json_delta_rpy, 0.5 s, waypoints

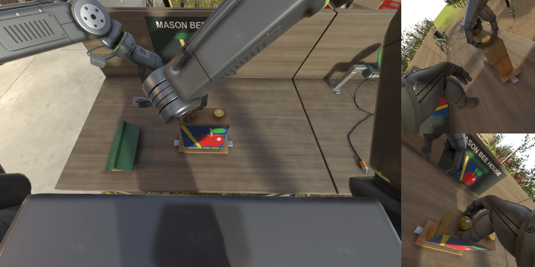R 376 35 214, 0 -1 -100, 97 -24 0, 40, tips 12 13 104, 20 65 105, 5 65 105, -9 34 55, -18 32 50. L 482 149 222, 0 0 -100, -6 100 0, 40, tips 13 -13 104, 20 -65 105, 5 -66 105, -8 -34 56, -18 -33 50. Base. Camera 119 2 563, 47 0 -88, 1 -100 0

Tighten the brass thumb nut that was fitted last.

{"right": {"position": {"x": 3.5, "y": -5.5, "z": 31.6}, "rotation": {"roll": 0.4, "pitch": 0.1, "yaw": 3.5}, "thumb": {"thumb_x": -0.6, "thumb_y": -0.6, "thumb_z": 0.0}, "index": {"index_x": 0.0, "index_y": 0.7, "index_z": -0.5}, "middle": {"middle_x": 0.1, "middle_y": 0.0, "middle_z": 0.0}, "ring": {"ring_x": 0.0, "ring_y": 0.0, "ring_z": 0.4}, "little": {"little_x": -0.4, "little_y": 0.2, "little_z": -0.6}}, "left": {"position": {"x": -3.5, "y": -2.8, "z": 8.1}, "rotation": {"roll": -0.1, "pitch": 0.1, "yaw": 3.1}, "thumb": {"thumb_x": -0.1, "thumb_y": -0.1, "thumb_z": 0.0}, "middle": {"middle_x": -0.8, "middle_y": -0.2, "middle_z": 0.0}, "little": {"little_x": -0.6, "little_y": 0.0, "little_z": -0.6}}, "base": {"forward": 0.0, "left": 0.1, "turn_left": 0.0}}
